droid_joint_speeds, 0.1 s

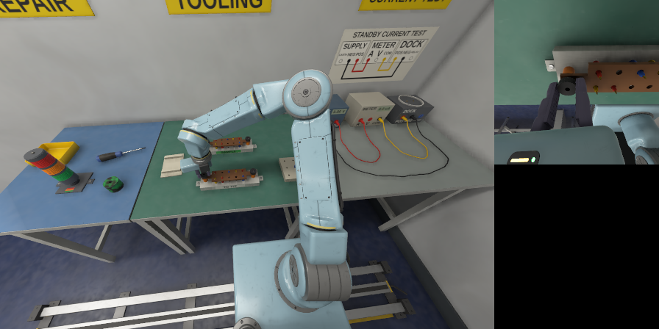R joints 5 44 67 109 -67 71 -130, 421 296 65, 0 0 -100, 21 -98 0, 25. Torso joints 352. Base. Camera 17 176 585, 64 -6 -77, -10 -100 0

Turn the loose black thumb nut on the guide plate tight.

[-0.36, -0.40, -0.67, 0.07, 0.71, -0.47, 1.67, 0.71, -0.001, 0.000, 0.000, 0.00]
